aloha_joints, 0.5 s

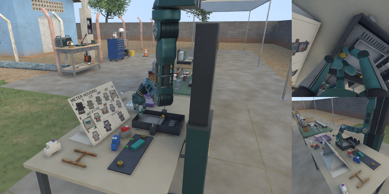R joints 52 -5 104 32 -74 125, 316 -212 56, 0 0 -100, -100 -1 0, 25, tips 0 29 106, 14 8 153, -15 8 153. Torso joints 841. Base. Camera -185 959 646, 34 -88 -34, -93 -36 0
[0.912, -0.088, 1.807, 0.562, -1.295, 2.184, 0.17, 0.000, 0.029, 0.106, 0.014, 0.008, 0.153, -0.015, 0.008, 0.153, 0.841, 0.000, 0.000, 0.000]

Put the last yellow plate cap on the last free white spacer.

[0.919, -0.089, 1.770, 0.571, -1.267, 2.156, 0.07, 0.000, 0.029, 0.105, 0.004, 0.003, 0.148, -0.005, 0.002, 0.148, 0.841, 0.000, 0.000, 0.000]
